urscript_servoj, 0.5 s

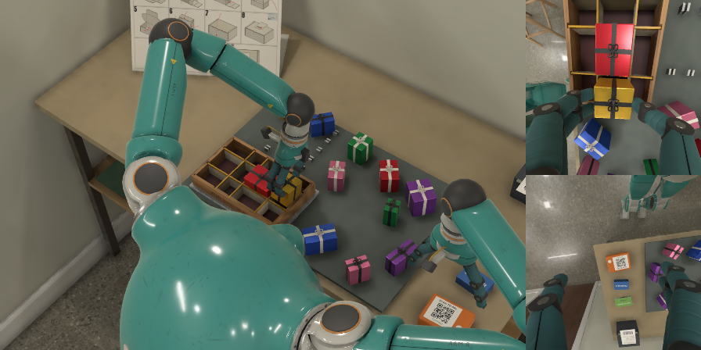R joints 91 88 -60 133 113 -93 -22, 301 -251 279, 0 0 -100, 0 100 0, 126, tips 0 -75 146, 12 74 147, -12 74 147. L joints 106 66 -112 116 -80 65 69, 370 231 107, -11 8 -99, 99 9 -10, 48, tips 0 33 145, 12 -32 146, -12 -32 147. Torso joints 487. Base. Camera -485 -653 1620, 42 48 -77, 70 -72 -6
servoj([1.5833, 1.5429, -1.0483, 2.3268, 1.9720, -1.6240, -0.3894]) # right
rq_move(0) # right
set_thumb([0.000, -0.075, 0.146]) # right
set_index([0.012, 0.074, 0.147]) # right
set_middle([-0.012, 0.074, 0.147]) # right
servoj([1.8465, 1.1447, -1.9482, 2.0281, -1.3878, 1.1405, 1.1971]) # left
rq_move(158) # left
set_thumb([0.000, 0.033, 0.145]) # left
set_index([0.012, -0.032, 0.146]) # left
set_middle([-0.012, -0.032, 0.147]) # left
set_torso([0.487])
set_base([0.000, 0.000, 0.0000])

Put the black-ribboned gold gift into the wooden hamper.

servoj([1.5826, 1.5431, -1.0487, 2.3257, 1.9715, -1.6238, -0.3909]) # right
servoj([1.7766, 1.2369, -1.9690, 2.1291, -1.5656, 0.9790, 1.2588]) # left
rq_move(188) # left
set_thumb([0.000, 0.020, 0.142]) # left
set_index([0.012, -0.022, 0.144]) # left
set_middle([-0.012, -0.022, 0.145]) # left
set_base([0.000, 0.000, -0.0001])
